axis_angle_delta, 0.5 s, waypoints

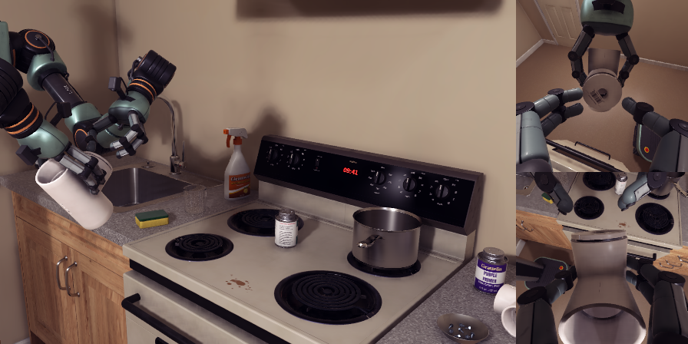R 653 47 321, -10 61 -79, 96 26 7, 63, tips 0 -41 145, 12 39 146, -12 39 146. L 632 111 365, 25 -75 -61, -96 -28 -6, 51, tips 0 35 134, 12 -32 133, -12 -33 134. Camera 1486 -382 584, -65 72 -26, 74 67 1

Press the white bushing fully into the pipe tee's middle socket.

right position: 0.0 0.0 0.1; gripper: 4.8; thumb: 0.0 3.5 -1.0; index: 0.0 -2.9 -0.7; middle: 0.0 -2.9 -0.7
left position: 0.0 0.0 0.0; gripper: 3.6; thumb: 0.0 -0.5 -0.1; index: 0.0 0.9 -0.4; middle: 0.0 0.6 -0.4
